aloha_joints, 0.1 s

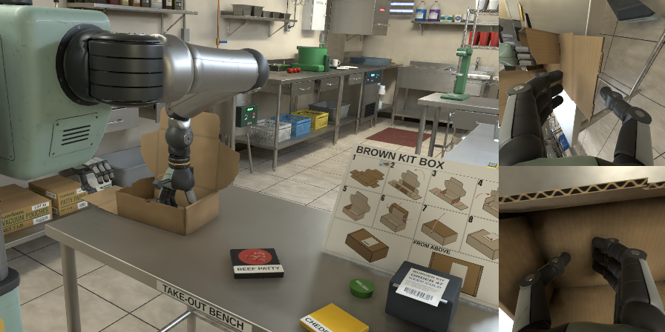R joints 89 9 -115 88 -64 0 81, 496 -14 20, 0 0 -100, 3 100 0, 33, tips 0 -27 144, 23 24 146, 0 24 146, -23 24 146. L joints 78 60 -118 74 -30 55 27, 507 309 37, -3 -81 -59, 2 59 -81, 58, tips 0 39 145, 23 -37 146, 0 -37 146, -23 -38 146. Torso joints 758. Base. Camera -472 -739 546, 85 44 -30, 47 -88 5
[1.363, 1.041, -2.054, 1.286, -0.532, 0.966, 0.470, 0.46, 0.000, 0.039, 0.145, 0.023, -0.037, 0.146, 0.000, -0.037, 0.146, -0.023, -0.038, 0.146, 1.548, 0.152, -2.012, 1.531, -1.120, -0.008, 1.416, 0.26, 0.000, -0.027, 0.144, 0.023, 0.024, 0.146, 0.000, 0.024, 0.146, -0.023, 0.024, 0.146, 0.758, 0.000, 0.000, 0.000]

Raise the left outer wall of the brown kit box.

[1.362, 1.036, -2.051, 1.279, -0.532, 0.968, 0.474, 0.47, 0.000, 0.039, 0.145, 0.023, -0.038, 0.146, 0.000, -0.037, 0.147, -0.023, -0.038, 0.146, 1.528, 0.148, -2.025, 1.509, -1.103, -0.010, 1.399, 0.26, 0.000, -0.026, 0.145, 0.023, 0.025, 0.146, 0.000, 0.025, 0.147, -0.023, 0.024, 0.147, 0.757, 0.000, 0.000, 0.001]
